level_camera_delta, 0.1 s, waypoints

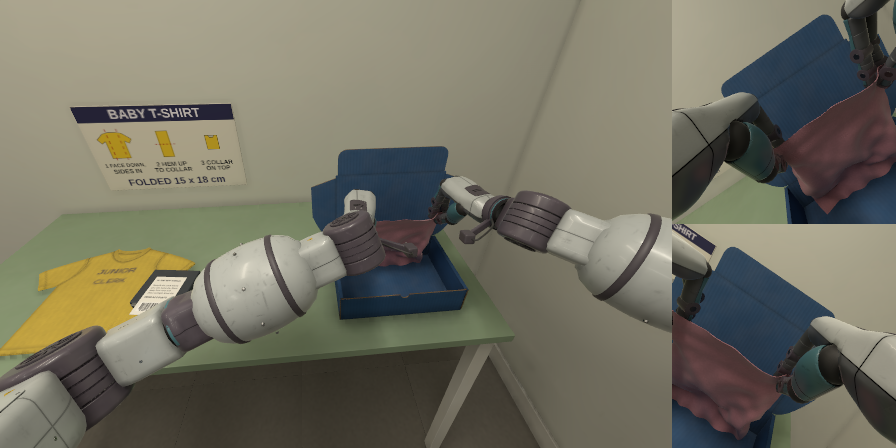R 251 393 602, -13 84 53, -19 -55 81, 0, tips 21 51 153, 31 64 155, 5 56 152. L 59 415 585, 2 84 55, -4 55 -84, 0, tips 13 -51 151, 30 -54 152, 6 -66 156. Base. Head -5 35. Camera 1381, 0 57 82, 100 0 0

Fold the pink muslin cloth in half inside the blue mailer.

R502514481494500498500t505530486i497477490m502495496 L502514480493500500500t512475490i498513493m501514493 B500501500 E498501
